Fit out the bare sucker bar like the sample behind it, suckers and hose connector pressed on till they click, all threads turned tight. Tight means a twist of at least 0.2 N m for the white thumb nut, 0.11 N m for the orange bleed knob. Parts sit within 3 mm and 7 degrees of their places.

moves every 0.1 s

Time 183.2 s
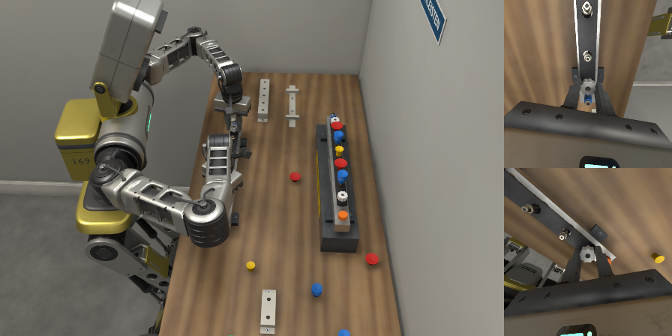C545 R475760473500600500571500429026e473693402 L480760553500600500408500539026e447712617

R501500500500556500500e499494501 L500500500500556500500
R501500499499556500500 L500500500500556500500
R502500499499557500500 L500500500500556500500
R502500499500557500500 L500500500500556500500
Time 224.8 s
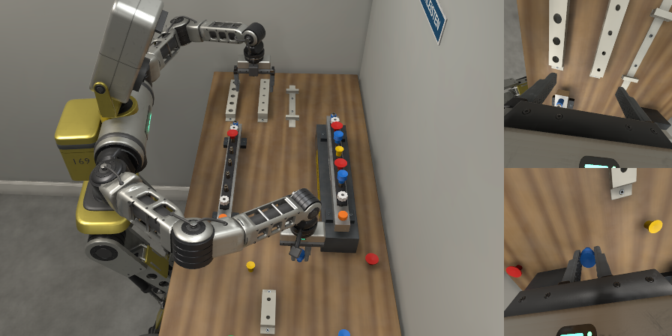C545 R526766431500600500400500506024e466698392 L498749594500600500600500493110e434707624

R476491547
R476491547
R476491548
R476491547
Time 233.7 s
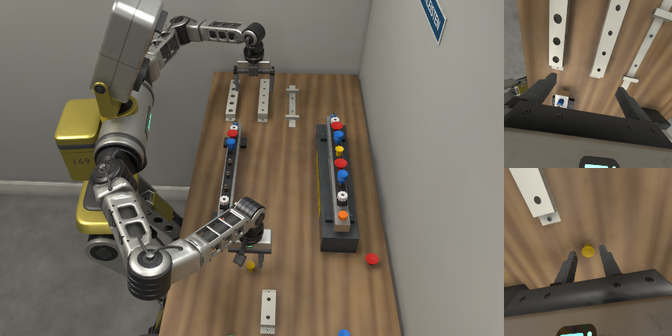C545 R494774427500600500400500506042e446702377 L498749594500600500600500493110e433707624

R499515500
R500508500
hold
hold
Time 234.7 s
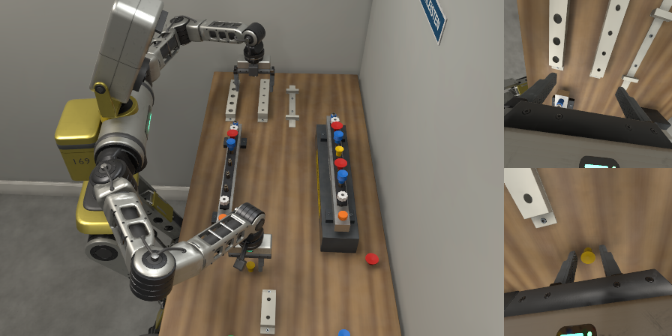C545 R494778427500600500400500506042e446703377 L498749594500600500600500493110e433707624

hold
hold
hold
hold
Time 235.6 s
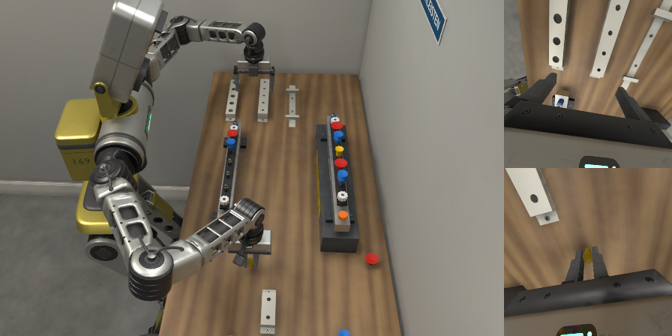C545 R494772428500600500400500506016e446702377 L498749594500600500600500493110e434707624

R494472528
R492475539
R491479545
R490483548e530484524
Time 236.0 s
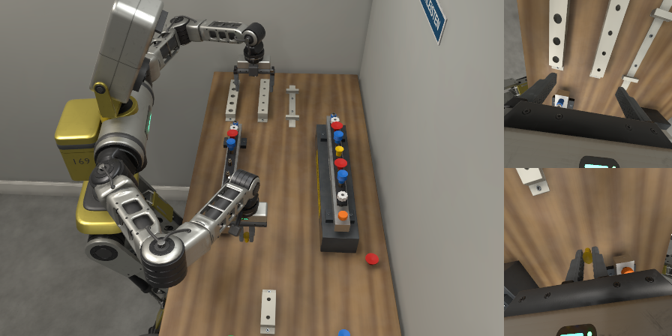C545 R491761443500600500400500506016e454697382 L498749594500600500600500493110e434707624

R490486549e532482530
R490487550
R490487550
R490488549
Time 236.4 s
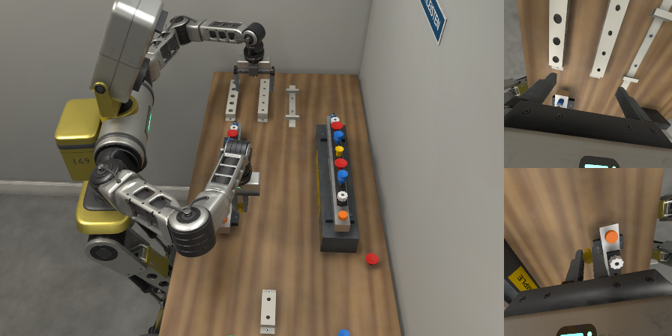C545 R487755465500600500400500506016e468690396 L498749594500600500600500493110e434707624

R490488549
R490487550
R490487550e519486547
R490488550e515486547
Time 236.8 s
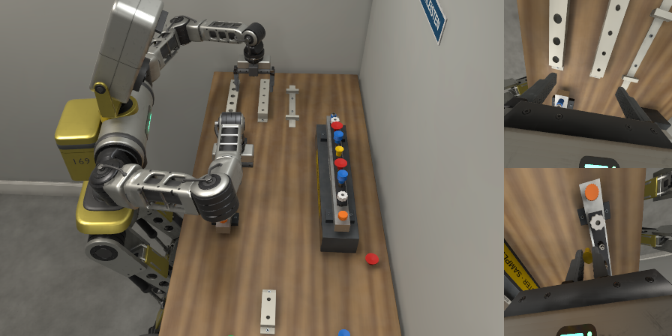C545 R482750486500600500400500506016e478685415 L498749594500600500600500493110e434707624

R490490549e512489548
R490494548
R492501542
R494508533
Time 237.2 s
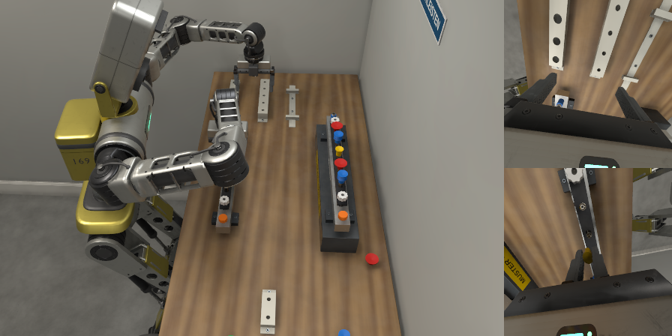C545 R478748506500600499400500506016e482682435 L498749594500600500600500493110e434706624

R496512520
R498513509
R500508502
R500503500
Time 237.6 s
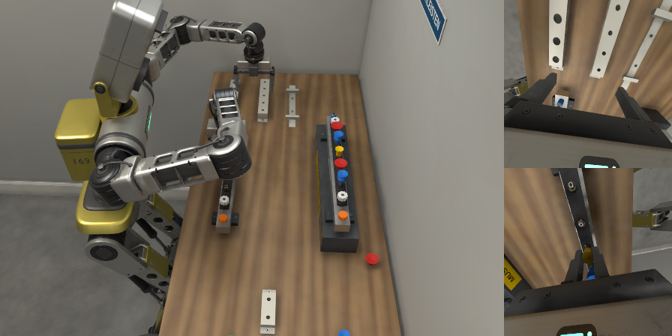C545 R477752512500600500400500506018e484684441 L498749594500600500600500493110e434707624

hold
hold
hold
hold
hold
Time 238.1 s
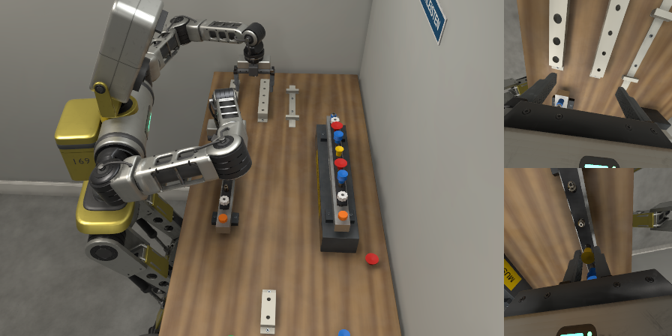C545 R477752512500600500400500506022e484684441 L498749594500600500600500493110e433707624

R501501503
R502503505
R502504504
R501504502
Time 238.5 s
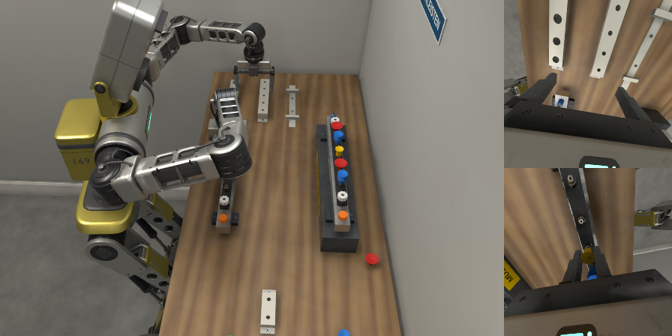C545 R478753513500600500400500506022e484685442 L498749594500600500600500493110e433707624

R500507501
R500510500
hold
R500506499
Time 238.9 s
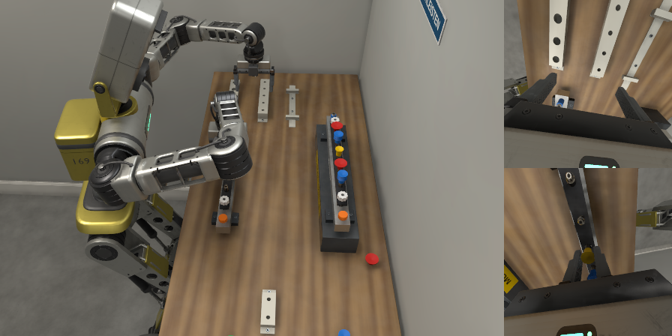C545 R478756513500600500400500506022e484686443 L498749594500600500600500493110e433706624

hold
hold
R500506500
R500512500
R500515500
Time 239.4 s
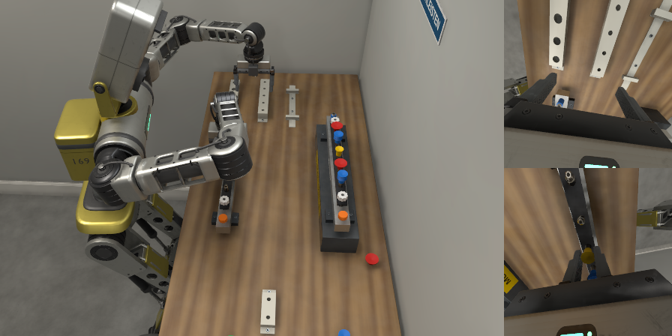C545 R478756513500600500400500506022e484686443 L497749593500600500600500493110e433706624

R500518500
R500518500
R500517500
R500509500
R500502500
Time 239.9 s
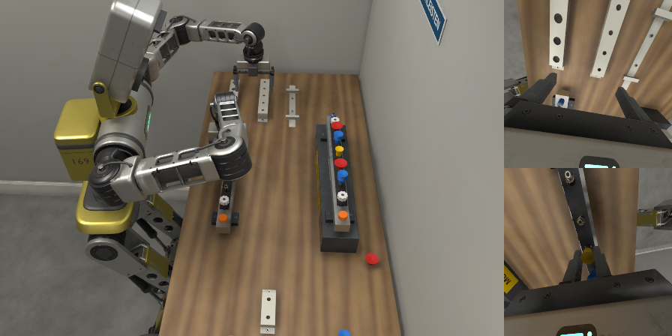C545 R478756513500600500400500506022e484687443 L497749593500600500600500493110e433707624

R500499500
R500498500
hold
R500498500
hold
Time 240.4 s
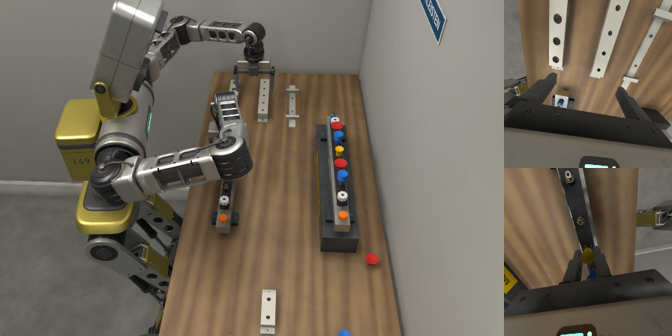C545 R478756513500600500400500506022e484687443 L498749594500600500600500493110e434707624

hold
R500498500500500500513
hold
hold
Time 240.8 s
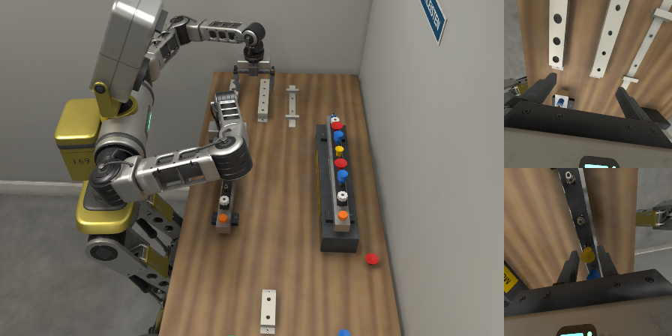C545 R478756513500600500400500506035e484686443 L498749594500600500600500493110e434706624

hold
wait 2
R500492500
R501483499500501500511
R507475495502503499500
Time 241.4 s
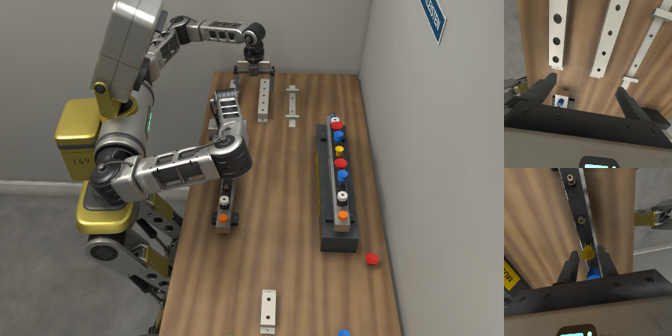C545 R478752513500600500400500507037e484685442 L498749594500600500600500493110e433706624

R514472489505505499500
R525472480507507500500
R535476473508508499500
R541481468508509499500e490500456
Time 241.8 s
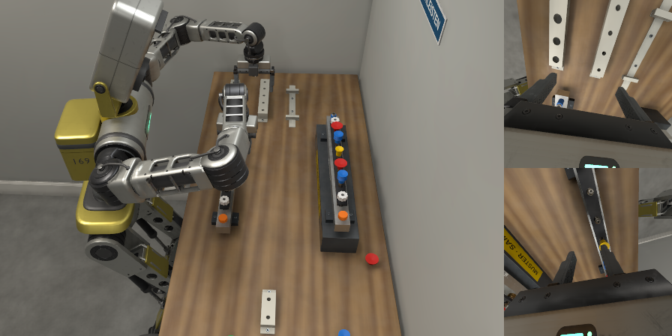C545 R488741505502600509401500516046e482682428 L498749594500600500600500493110e433707624

R543486466508509498500
R544488466508509498500
R544489466508509498500
R544489466508510497500
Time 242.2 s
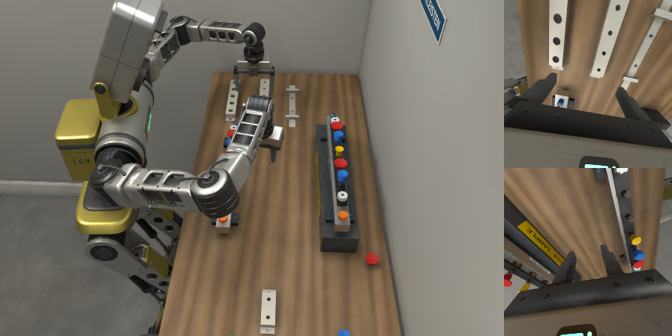C545 R506735491506598521404500529046e477685412 L498749594500600500600500493110e433707624

R544489466508510497500
R544489466508509497500
R544490466508509496500
R545492465507509496500
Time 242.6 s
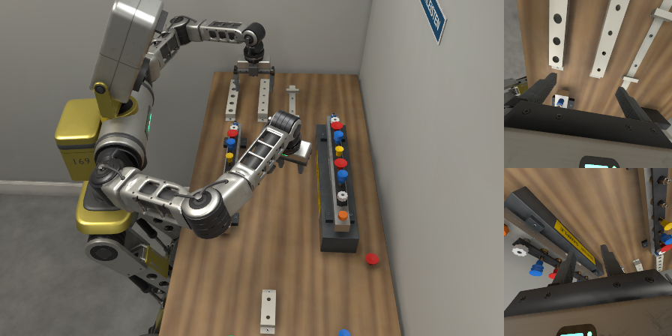C545 R525730476514594531409499542046e473689403 L498749594500600500600500493110e433707624

R545493465507509496500
R545495465507509495500e497504494
R545498464507509495500
R545500464507509495500
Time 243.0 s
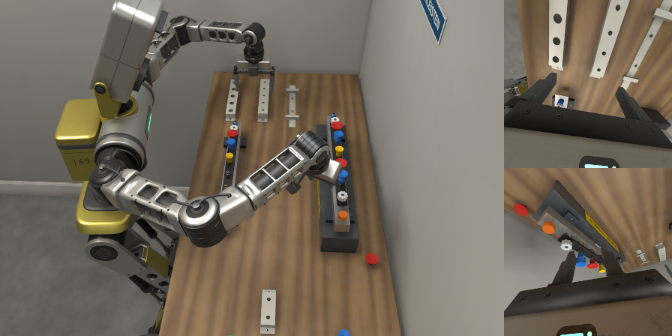C545 R544728461524589539416500554046e472692400 L498749594500600500600500493110e433707624

R545504465507510495500
R545510466507510494500
R544516467507509494500
R541523469506509494500
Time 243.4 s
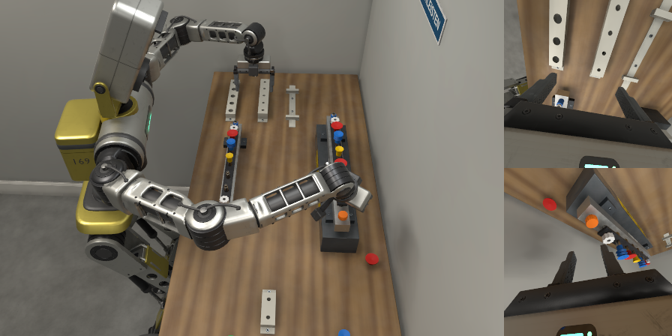C545 R563732445537582544424500565046e474697403 L498749594500600500600500493110e433707624

R537531471506510494500
R530540477506510493500
R524546483506509493500
R516548490505508494500
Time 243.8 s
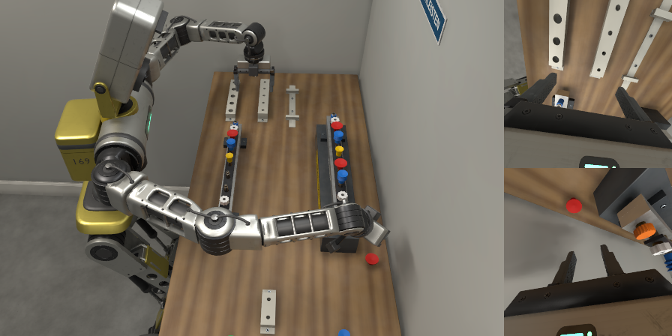C545 R577748435550574545433500575046e477708406 L498749594500600500600500493110e433707624

R509545495504507495500
R504536498503505496500
R501527500
R500519501
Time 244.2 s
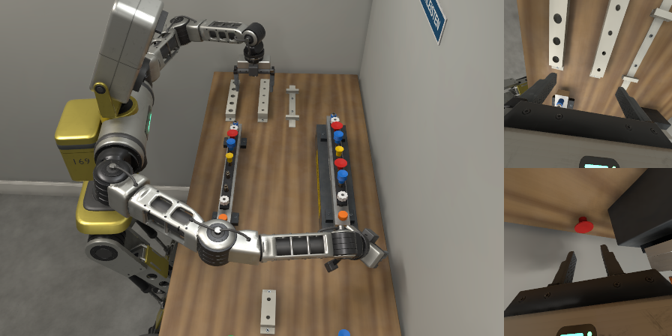C545 R579764433557570544439500579046e476717406 L498749594500600500600500493110e433707624

R500513501
R500507500
hold
hold
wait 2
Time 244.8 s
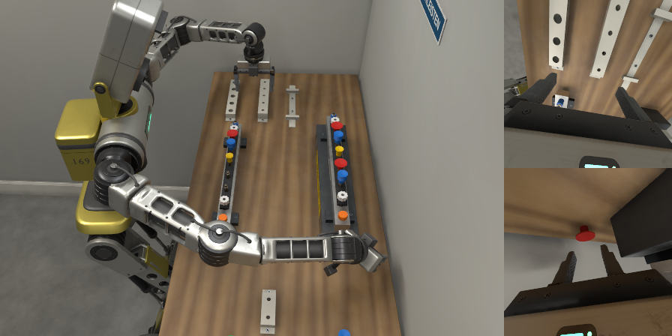C545 R579767433557570544439500579046e476719407 L498749594500600500600500493110e434707624

hold
hold
R499512501
R499523502
R499524501
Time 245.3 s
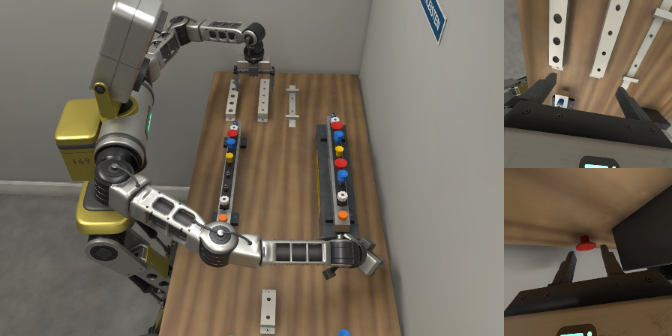C545 R579773434557570544439500579046e476722408 L498749594500600500600500493110e434707624

R500516500
R500508500
hold
hold
hold
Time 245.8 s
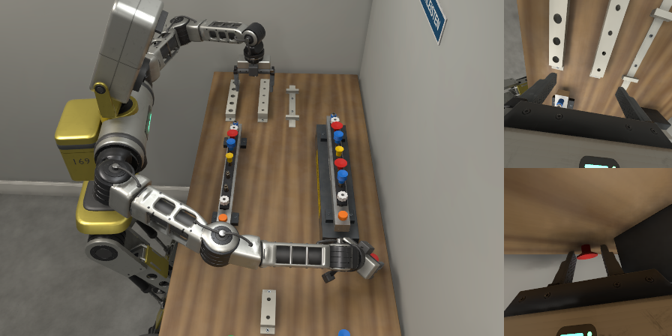C545 R579776434557570544439500579046e477724410 L498749594500600500600500493110e434707624

R500500499500500500483
hold
hold
hold
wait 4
